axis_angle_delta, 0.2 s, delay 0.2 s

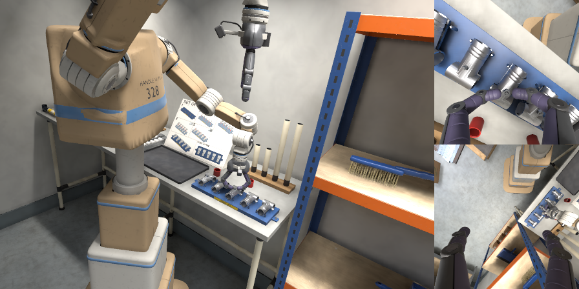R 364 -189 541, 0 0 -100, 0 100 0, 126, tips 0 -74 146, 0 74 147. L 403 137 47, -1 -1 -100, -100 -7 1, 16, tips 0 17 130, 0 -16 130. Base. Camera 324 -867 670, -2 92 -39, 99 6 10

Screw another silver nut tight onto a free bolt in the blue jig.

right position: 0.0 0.0 0.0
left position: 0.1 0.0 0.0; rotation: 0.01 -0.02 -1.00 10.1; gripper: 0.2; thumb: 0.0 -0.8 0.0; index: 0.0 0.8 0.0
base: 0.0 0.0 0.0
